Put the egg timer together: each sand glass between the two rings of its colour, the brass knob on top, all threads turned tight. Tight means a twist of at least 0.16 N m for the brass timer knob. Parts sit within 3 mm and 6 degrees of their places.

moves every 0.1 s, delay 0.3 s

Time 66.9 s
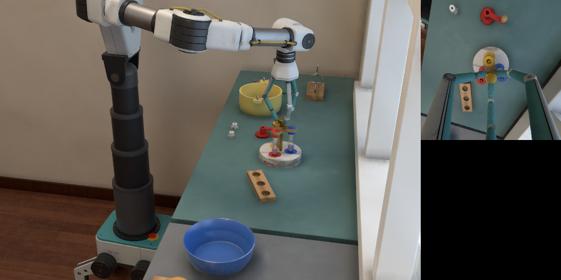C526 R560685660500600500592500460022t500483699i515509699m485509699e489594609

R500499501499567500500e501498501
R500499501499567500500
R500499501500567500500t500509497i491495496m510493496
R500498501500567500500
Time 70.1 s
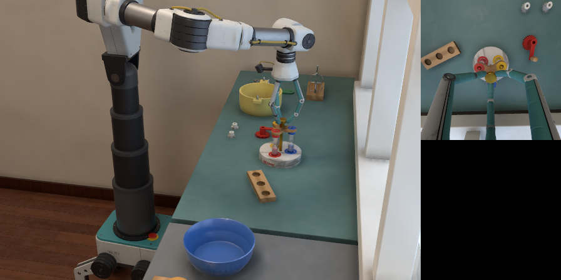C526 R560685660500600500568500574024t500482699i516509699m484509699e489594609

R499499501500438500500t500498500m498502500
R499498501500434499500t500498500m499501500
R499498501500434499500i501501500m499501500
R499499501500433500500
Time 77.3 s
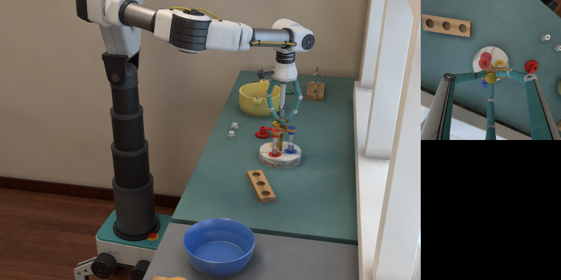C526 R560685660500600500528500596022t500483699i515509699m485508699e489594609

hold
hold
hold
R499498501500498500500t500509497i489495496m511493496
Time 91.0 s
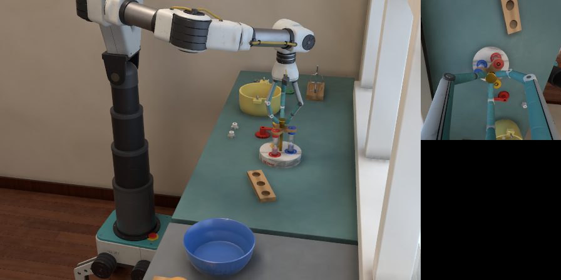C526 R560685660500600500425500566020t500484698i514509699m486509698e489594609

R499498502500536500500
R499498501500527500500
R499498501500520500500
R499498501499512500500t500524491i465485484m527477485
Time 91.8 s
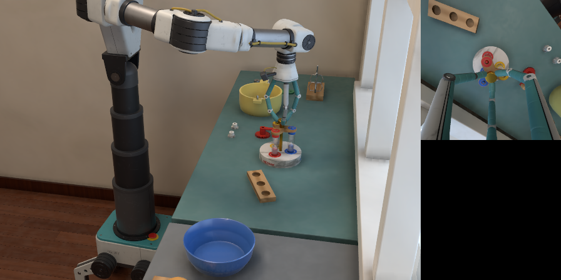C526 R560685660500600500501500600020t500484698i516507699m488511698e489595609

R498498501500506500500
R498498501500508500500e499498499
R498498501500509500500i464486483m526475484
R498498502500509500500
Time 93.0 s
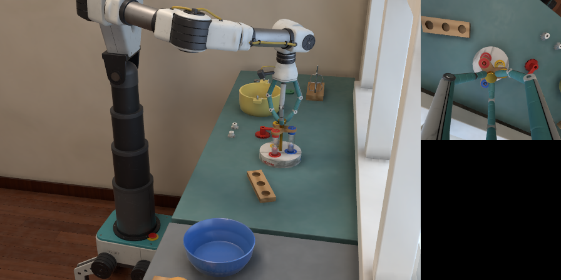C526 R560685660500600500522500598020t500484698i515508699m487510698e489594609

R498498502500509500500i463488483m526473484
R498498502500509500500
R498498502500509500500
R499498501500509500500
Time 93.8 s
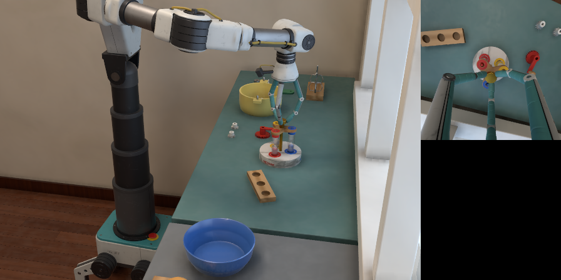C526 R560685660500600500541500591020t500484698i515508699m487509698e489594609

hold
R498498501500502500500
R498498501
Ri463489483m525472484
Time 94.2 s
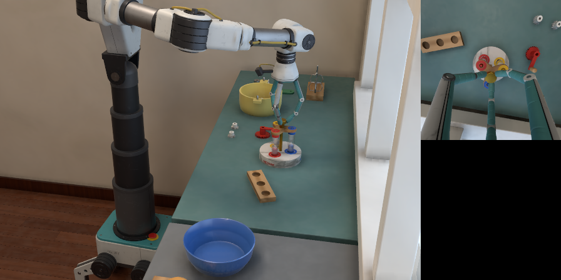C526 R560685660500600500548500588020t500483698i515508699m487509698e489594609

Rt501518494i472490489m519478489
Rt500506498i490497497m507492497
Rt500499500i501500500m499500500
Rt500499500i501501500m499500500
Rt500498500i501501500m499500500
Rt500498500i501502500m499500500
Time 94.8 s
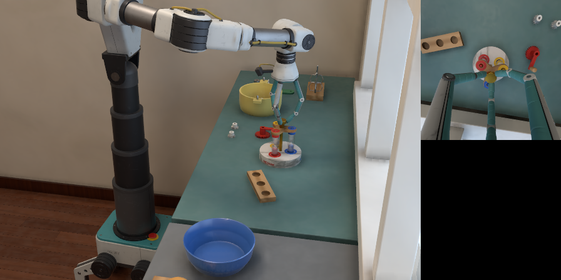C526 R560685660500600500549500587021t500483698i515508699m487510698e489594609

Rt500494500i505504500m494502500
Rt500492500i508505500m490504500
Rt500493501
Rt500496501m495502501
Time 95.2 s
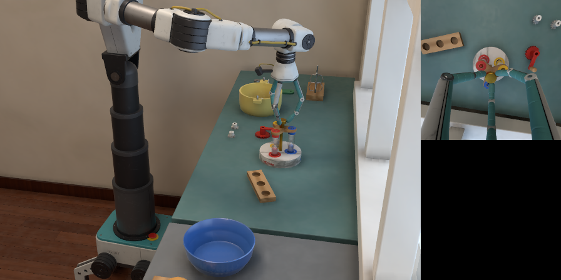C526 R560685660500600500549500587026t500480698i517509699m484512699e489594609

Rt500498501
R499494502i501501500
R499489501t500499500m500499500
R499479501
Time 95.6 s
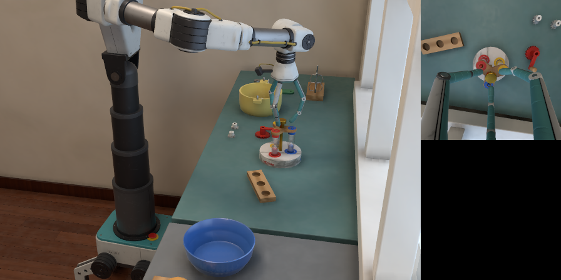C526 R560685660500600500550500587045t500472699i525514699m474515699e489594609

R497471501
R492464502
R485462503
R478461503
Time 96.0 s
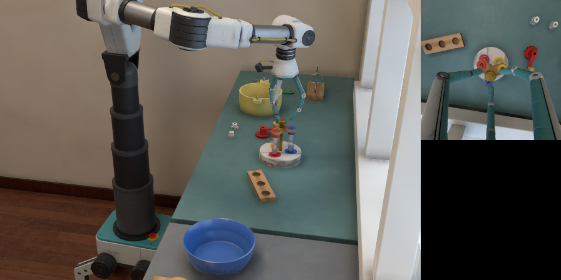C526 R559681660500600500550500587046t500471699i526515699m474515700e489593609

R473463503500500500500e485481484
R476470503e487482487
R481479502e490487491
R489487502e495495495
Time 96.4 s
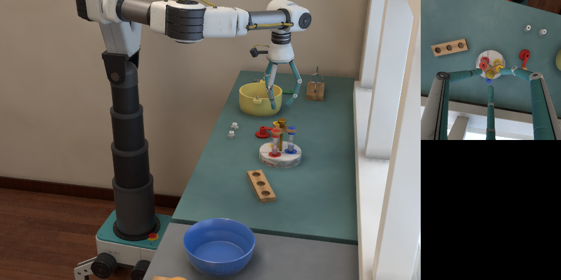C526 R554668661500600500549500587046t500471699i526515699m474515700e486586606

Re497499497
hold
hold
hold
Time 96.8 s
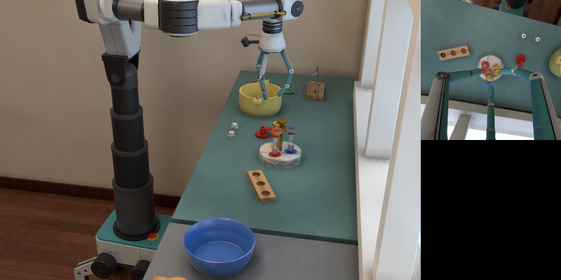C526 R548661661500600500550500587046t500471699i526515699m474515700e482581602

hold
hold
hold
hold
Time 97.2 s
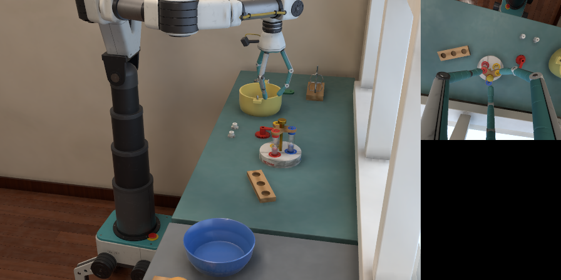C526 R548661661500600500549500587046t500471699i526515699m474515700e482581602

hold
hold
hold
hold
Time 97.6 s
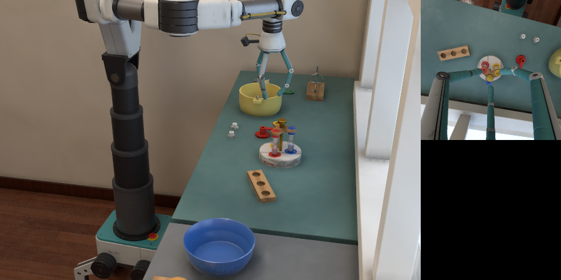C526 R548661661500600500549500587046t500471699i526515699m474515700e482581602

hold
hold
hold
hold
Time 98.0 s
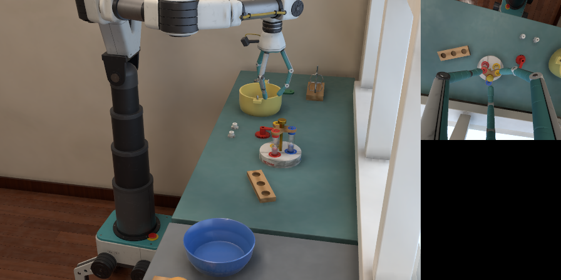C526 R548661661500600500549500587046t500471699i526515699m474515700e482581602

done
